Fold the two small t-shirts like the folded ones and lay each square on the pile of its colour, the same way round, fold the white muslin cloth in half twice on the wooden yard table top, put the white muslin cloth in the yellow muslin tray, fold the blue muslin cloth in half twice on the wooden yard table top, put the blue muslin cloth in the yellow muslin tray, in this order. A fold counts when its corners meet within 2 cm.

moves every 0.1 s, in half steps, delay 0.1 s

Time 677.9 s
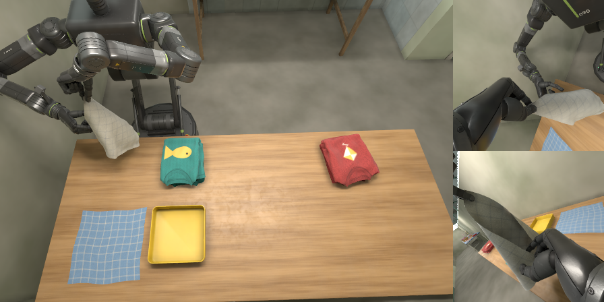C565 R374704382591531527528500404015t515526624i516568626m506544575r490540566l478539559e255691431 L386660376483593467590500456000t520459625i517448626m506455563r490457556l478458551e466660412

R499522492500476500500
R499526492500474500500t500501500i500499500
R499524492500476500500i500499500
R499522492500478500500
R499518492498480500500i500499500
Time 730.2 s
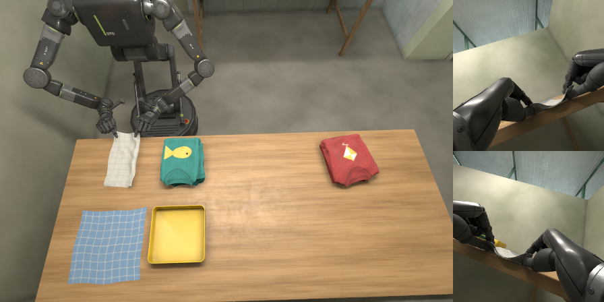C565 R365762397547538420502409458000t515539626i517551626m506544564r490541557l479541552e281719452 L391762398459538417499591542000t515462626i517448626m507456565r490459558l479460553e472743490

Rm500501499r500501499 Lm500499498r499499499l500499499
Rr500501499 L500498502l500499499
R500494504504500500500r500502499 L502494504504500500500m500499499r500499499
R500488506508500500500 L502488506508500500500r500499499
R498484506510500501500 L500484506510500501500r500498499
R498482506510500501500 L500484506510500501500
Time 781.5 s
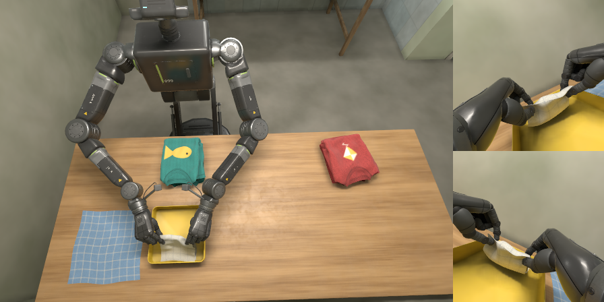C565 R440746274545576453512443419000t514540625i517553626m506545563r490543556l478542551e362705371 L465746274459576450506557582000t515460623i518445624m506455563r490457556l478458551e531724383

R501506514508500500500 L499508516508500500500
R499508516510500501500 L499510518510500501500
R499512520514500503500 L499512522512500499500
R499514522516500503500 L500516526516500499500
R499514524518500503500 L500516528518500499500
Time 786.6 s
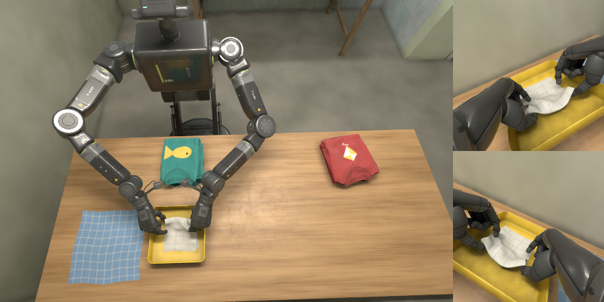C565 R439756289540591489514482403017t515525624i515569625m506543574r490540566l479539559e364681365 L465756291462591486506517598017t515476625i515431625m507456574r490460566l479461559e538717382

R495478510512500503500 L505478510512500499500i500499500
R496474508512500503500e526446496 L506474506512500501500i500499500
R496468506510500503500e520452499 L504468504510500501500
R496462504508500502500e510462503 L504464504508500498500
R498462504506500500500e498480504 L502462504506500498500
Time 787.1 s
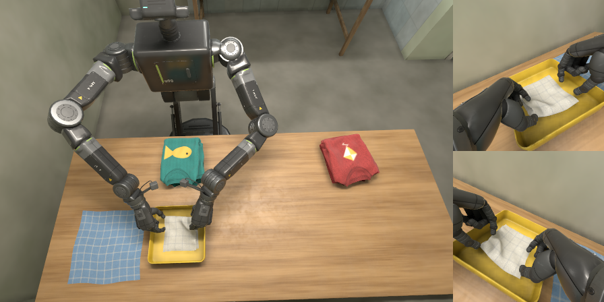C565 R437751291538593499514493401019t515523624i515571625m506543574r490540566l479539559e369667365 L467751294462592496506507600019t515477625i515429625m507456574r490460566l479461559e539713380

R498464504506500500500e488494505 L502462502506500500500
R498468504506500500500e484504505 L502466502506500500500
R498468502504500500500e480508507 L502468500
R498472502504500500500e486510503 L502472500502500500500
R500476504 L502474502502500500500
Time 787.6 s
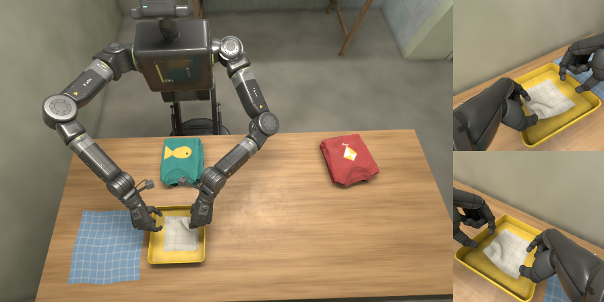C565 R436742291538593504514498401019t515523624i515571625m506543574r490540566l479539559e366665366 L467742294462593501506502600020t515477625i515429625m507456574r490460566l479461559e539707377

R502476502 L502476502
R500482502 L500484502
R498486502 L500486502
R500488502 L500488502
hold
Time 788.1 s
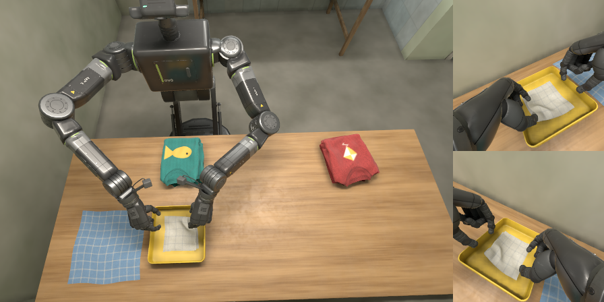C565 R436737291537593505514500401019t515523624i515571625m506543574r490540566l479539559e364664367 L467737294462593502506501600020t515477625i515429625m507456574r490460566l479461559e539705377

hold
hold
hold
L500496502 B498495500
B493486500
R496496504500500500500 L496496504 B488476500
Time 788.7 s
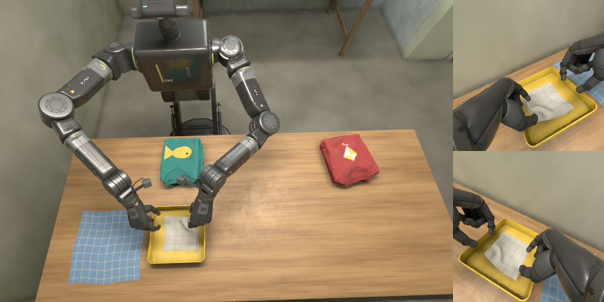C565 R436737291537593505514500401019t515523624i515571625m506543574r490540566l479539559e363664367 L467737294462593502506501600020t515477625i515429625m507456574r490460566l479461559e538705377

L490494507500500498500 B484468499
R492496506500500500500 L492496506 B480459499
B476452499
B473446499
B472443499
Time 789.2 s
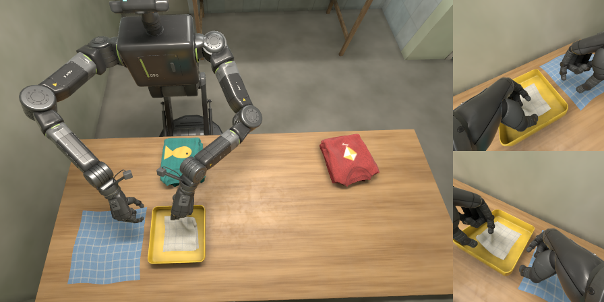C565 R416736300537593505514500401019t515523624i515571625m506543574r490540566l479539559e344663376 L447737302463593502506500600020t515477625i515429625m507456574r490460566l479461559e519704385

B470440499
B470440499
B470440499
B471442499
B474447499
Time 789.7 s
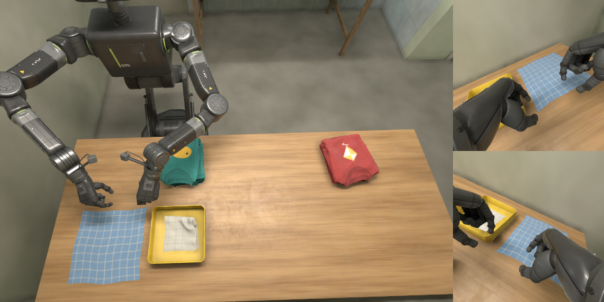C565 R383736314537593505514500401019t515523624i515571625m506543574r490540566l479539559e311663390 L414737317463593502507500600020t515477625i515429625m507456574r490460566l479461559e486704399

B477453499
B480459500
B483467500
B488476499
B493486499
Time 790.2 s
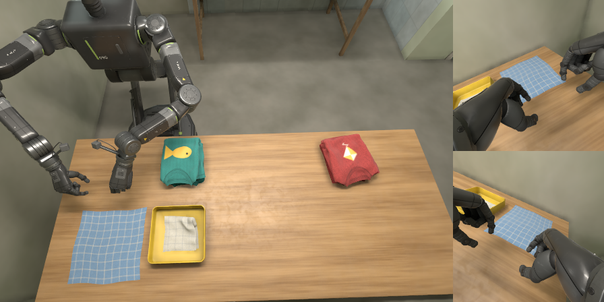C565 R357737325537593505513500401019t515523624i515571625m506543574r490540566l479539559e287664401 L389737327463593502507500600020t515477625i515429625m507456574r490460566l479461559e461705410

hold
hold
hold
hold
hold
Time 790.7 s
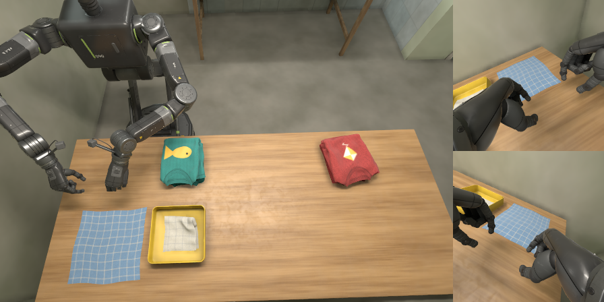C565 R355737327537593505513500401019t515523624i515571625m506543574r490540566l479539559e283664403 L386737329463593503507500600020t515477625i515429625m507456574r490460566l479461559e458705411

hold
hold
hold
hold
hold
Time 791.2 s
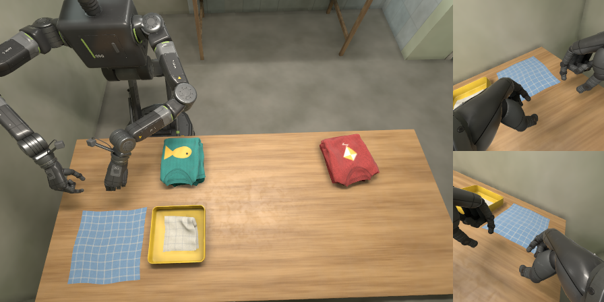C565 R354736327537593505513500401019t515523624i515571625m506543574r490540566l479539559e283664403 L385737329463593502507500600020t515477625i515429625m507456574r490460566l479461559e457704411

R502500492496502500500 L504500490496498500500
R503504480494502500500 L509504478494496500500
R505506472492502500500 L511506473492496500500
R506508468490504502500t500501500 L512508469490496500500i500501500
R506510466488506501500i500499500 L514508465488494497500
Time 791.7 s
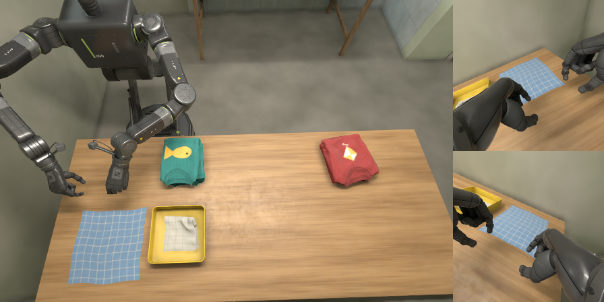C565 R354738323537593501512497401019t515523624i515571625m506543574r490540566l479539559e285665402 L387738325463593498505504600020t515477625i515429625m507456574r490460566l479461559e456705411

R506510462488506499500i500501500 L516510461488494497500t500499500
R508514458486504499500t501505499i501496499m500500499r500500499 L518514455486494499500
R508518452484506501500t500501500i500499500m499500500r500501500e533542486 L518518451486494499500t500498500i500501500
R508522450484506501500t500503500i500497500 L521520449484492497500t500499500
R508524450484506501500t501507499i501493499m500500498r500500498l500500498 L520522451484492497500
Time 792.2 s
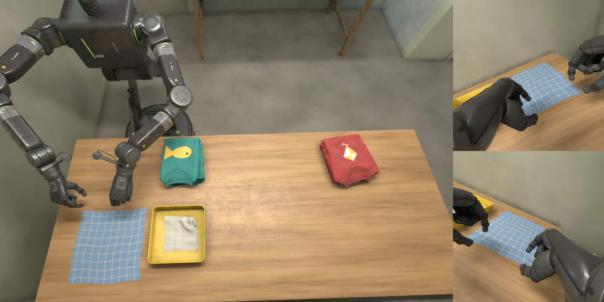C565 R356742311536593489508485401015t515526624i516569625m506543574r490540566l479539559e292672399 L391742312464592487500514599018t515476625i515430625m507456574r490460566l479461559e452706409

R508526452484504501500t500498500i499500500m501500500r500499500l500500501 L520528453484494497500
R508530454484504499500m500500501r500500501e540564494 L520530457484496499500
R506534460484502499500e540568496 L520534463484498499500
R504542464484502499500e546570500 L520540465484498499500
R505538470486500499500e550566504 L515540471486500499500
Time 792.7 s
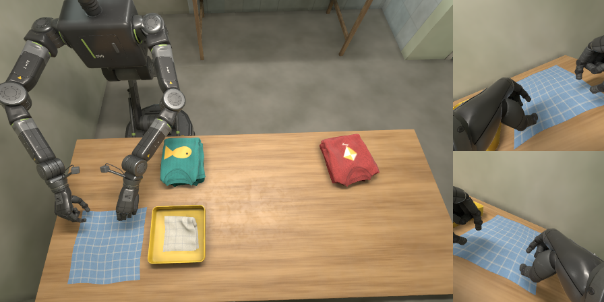C565 R358750298535590476504472404016t515525624i515569625m506543574r490540566l478539560e302686396 L396750299467590473496528596017t515476625i515431626m507456574r490460566l479461559e444709408

R503540478490500500500e552562507 L515540479488500499500
R503532488492502500500e544548508 L511530489
R502522496e530534507 L504520496496498500500
R500512502e520522505 L500510502
R500510504 L500510504
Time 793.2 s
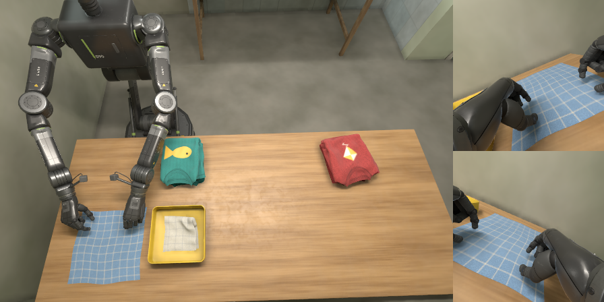C565 R359759291535588468504465407017t515524624i515569625m506543574r490541566l478539560e313699398 L399759293467588465496536593017t515476625i515431626m507456574r490460566l479461559e435710407

R500504504498500500500 L500504504
R500504506 L500504506
R500500506 L500502506
R500502506 L500502504
Rt499499501
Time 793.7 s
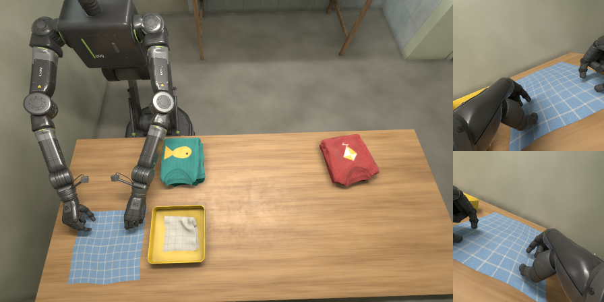C565 R359761291535588468504464407016t516525624i515569625m506543574r490541566l478539560e314701398 L399761293467587465496536593016t516475624i515431626m507456574r490460566l479461559e433711407

Lt499502500
hold
Lt498502500
Rt498497500
Lt498503500
L500502504
R500500508 L500502508
R499502514502500500500t498497501 L499502514502500500500
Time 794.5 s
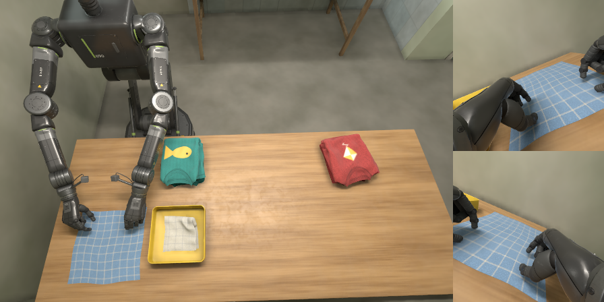C565 R359761291535588468504464407016t516525624i515569625m506543574r490541566l478539560e315702398 L399761293467588465496536593017t516475624i515431626m507456574r490460566l479461559e432710407

R497502520504500500500t498496501 L497500520t498504501
R497502526t498494501e464486498 L497500526504500500500e536508510
R496502532504500500500 L496500532506500500500
R496502538506500500500t498492501 L496502536506500498500t499506501
R494502540508500500500t498491501 L496502540508500500500
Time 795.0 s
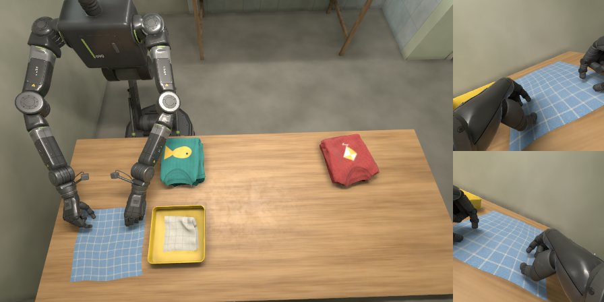C565 R359762295535589470504466406013t515528624i515569625m506543574r490541566l478539560e307698398 L399761297467588467496534594016t515474624i515431626m507456574r490460566l479461559e440713409

R494502542508500500500 L496502542508500500500
R494502540508500500500t499491501 L496504538510500500500t499506501
R496502538508500500500t499491501 L496504536510500500500
R496502532508500500500 L496504532508502500500
R497504526508500500500 L499504526506502500500
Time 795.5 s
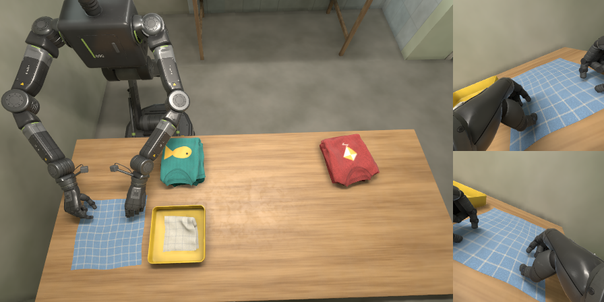C565 R357762305535590476504473404017t515524624i515569625m506543574r490541566l478539560e295698400 L398762306467590473495527596017t515475624i515431626m507456574r490460566l479461559e449716413

R497504522506500500500 L497504522506500500500
R497504518504500500500 L497504518
hold
L500504506502500498500t499506501
Rt498494501
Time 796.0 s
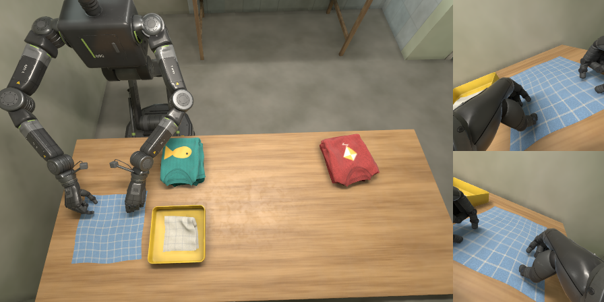C565 R357762309535591480504477403018t515523624i515569625m506543574r490541566l478539560e292697400 L397762311466591476496524597017t515475624i515431626m507456574r490460566l479461559e452717414

Lt499506501
R500504506t498495501 L500504506
R497504514502500502500 L499504514502500500500
R497504522504500500500 L499504522504500500500
R497502526504500500500 L499502528504500500500t499506501
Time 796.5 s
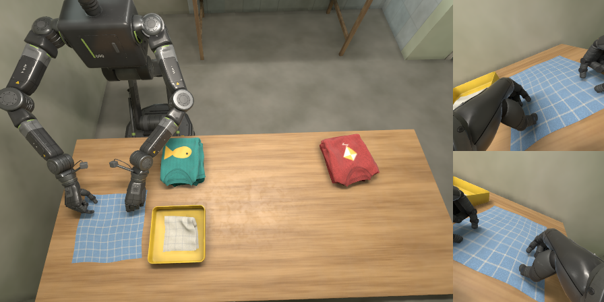C565 R357762311535592481504478403017t515524625i515569625m506543574r490541566l478539560e291696400 L397762312466592478496522597017t515475625i515431626m507456574r490460566l479461559e452717414

R497504528504500500500 L499502528504500500500
R497504530504500500500e484494503 L499504528504500500500
R497504530504500500500t498495500 L497504530504500500500
R495504530504500502500t498496500 L496504532504500498500
R496502532504500502500 L496504532506500500500t499505500e516500509
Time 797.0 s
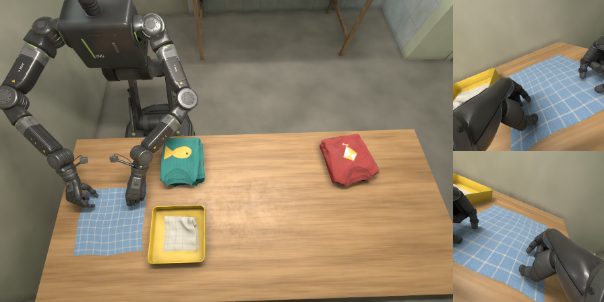C565 R356762317535592484504481402018t515523625i515569625m506543574r490541566l478539560e287695402 L397762319466592481496519598018t515477625i515431626m507456574r490460566l479461559e456719417

R496502534504500500500 L496504534
R496502536504500500500 L498502536504500500500
R496502538504500500500 L496502538t499503500
R496502540t499496500 L496502538
R494502540 L496502540502500500500t499502500
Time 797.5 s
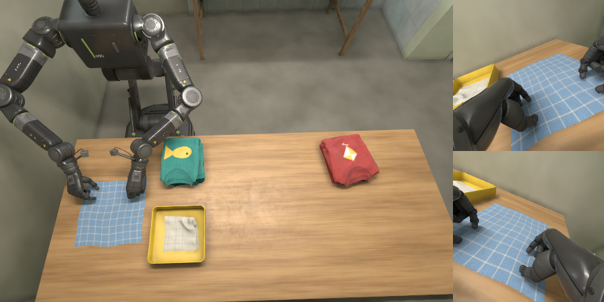C565 R356762326535593487504485401018t514523624i515569625m506543574r490541566l478539560e281695404 L396762327466593483496516599019t515478625i515431626m507456574r490460566l479461559e461720420

R494502542502500498500t500497500 L496502544504500500500
R496502544 L496502544t499502500
R496502546502500500500t500498501 L496502546
R494502548502500498500e477498513 L496502548502502502500
R494502548502500498500e475498515 L498502548t499502501
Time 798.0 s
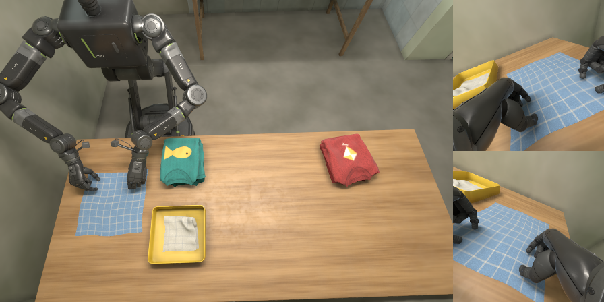C565 R354762336535593488504486401018t515523624i515569625m506543574r490541566l478539560e274697408 L395762338466593485496514599018t515477624i515431626m507456574r490460566l479461559e466723425

R496502548502498498500 L498502548502500502500
R496502550t499498500 L496502550502500502500e521506519
R494502550502500498500 L495502552502500502500
R493502552 L495502552502500502500
R495502552502500498500 L495502552
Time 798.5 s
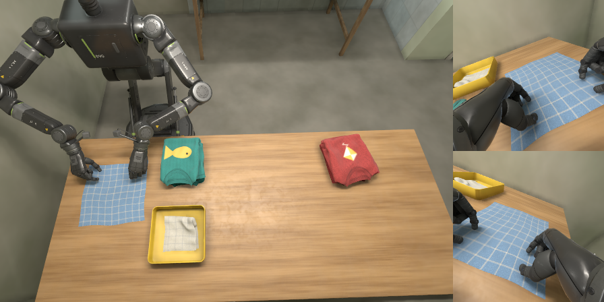C565 R353762348537592490504487401017t515525624i515569625m506543574r490541566l478539560e268698412 L394762350464592486496513599017t515475625i515431626m507456574r490460566l479461559e471724431

R496502550 L496502550
R496500548500500498500 L496502548
R496500550e481504517 L498502548500500502500
R496500548500500498500e481502517 L498502548
R496502546e483504517 L498502546
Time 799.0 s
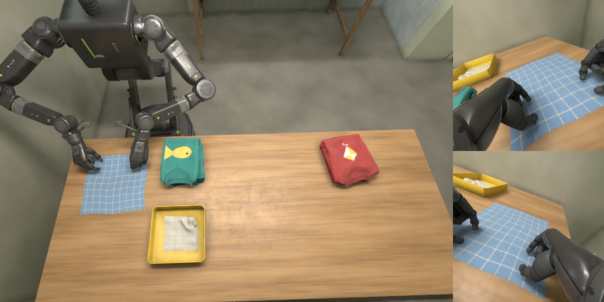C565 R352762361538592490504488401017t515524624i515569625m506543574r490541566l478539560e262700417 L393762362462592486496513599017t515475625i515431626m507456574r490460566l479461559e475727437

R496502546 L496502544502502502500
R496502544 L496502544t499504500
R496500542500500498500 L496502542
R496500540 L498502540t498504500
R496500538 L498500538
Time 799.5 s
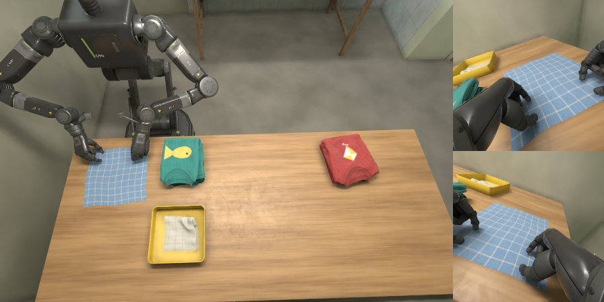C565 R351762371539591490504488401017t515524624i515569625m506543574r490541566l478539560e258701422 L392762372461591487496512599017t515476624i515431626m507456574r490460566l479461559e478728443

R496502536t498496500 L498500536500500502500e511500515
R498502534500500498500 L498502532
R498500532t498496501 L498502532t499503500
R499500530e492498508 L499502530
R499500530 L497500528
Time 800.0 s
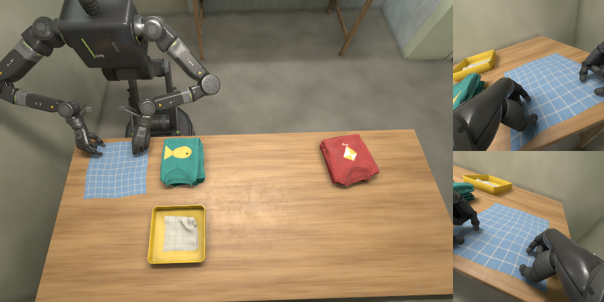C565 R351762380540591490504488401017t515524624i515569625m506543574r490541566l478539560e255703425 L391762381460591487496512599018t515476624i515431626m507456574r490460566l479461559e480729447

R497502530 L499500528
R497502528 L499500526
R499502526500500498500t499496500 L499502524500500502500t500502501
R499502524 L499502522
R499502516 L499500516
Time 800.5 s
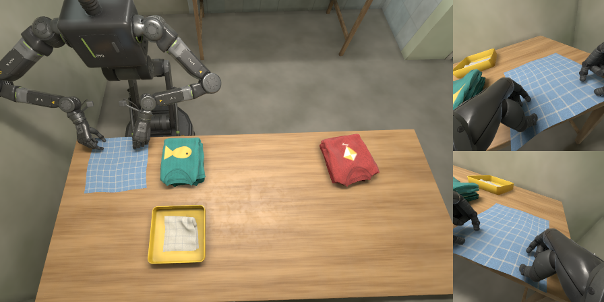C565 R350762386541591490504487401016t515525624i515569625m506543574r490541566l478539560e254704428 L391762387460591487496512599017t515476624i515431626m507456574r490460566l479461559e482730450

hold
hold
hold
R500500500506500500500 L500500500504500500500
R500500500512500501500 L500500498510500500500t499502500
R500500498516500501500 L500500496516500501500
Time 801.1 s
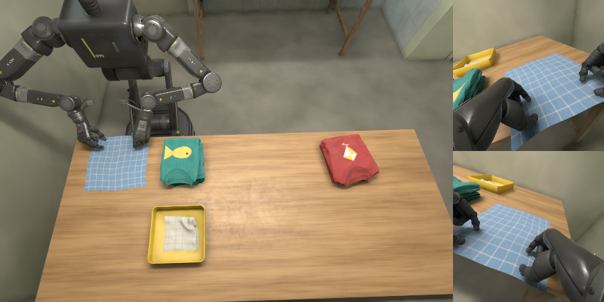C565 R350762388541591492504489401017t515524624i515569625m506543574r490541566l478539560e253704428 L391762389459591488496511599018t515476625i515431626m507456574r490460566l479461559e482730451

R500498498518500501500 L500498496518500501500
R500498496520500501500 L500498498522500501500t499500500
R500496496524500501500t500502500 L502496498524500501500t500498500
R500496496522500501500t501503500e507472482 L502496498522500501500
R502496498518498501500 L502496498518500501500
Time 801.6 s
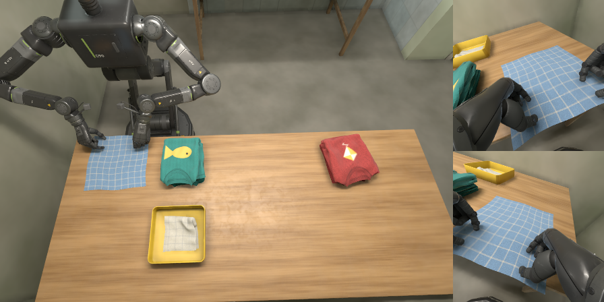C565 R350763388540591508504507400020t514521625i515569625m506543574r490541566l478539560e254699425 L391763388459591505496493600019t514477625i515431626m507456574r490460566l479461559e481727446

R502498502510498500500 L502498500510500500500
R500498506504500500500 L500498502
R500498510 L500498506
R499498514 L500498508
R499498516 L500498508
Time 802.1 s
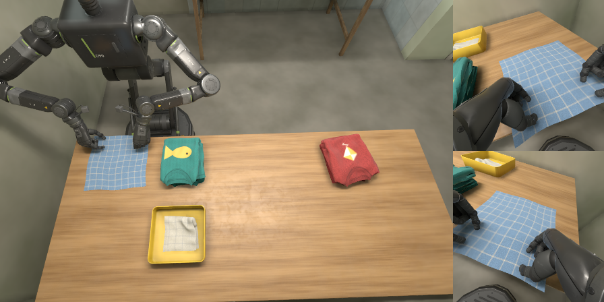C565 R350762388540590516504516401017t515524625i515569625m506543574r490541566l478539560e255696423 L391762389458590512496485599018t514476624i515431626m507456574r490460566l479461559e481726444

R499498514 L500498508
R499498512 L500500506
R499498512 L500500506
R500498510
R500500508 L500498504
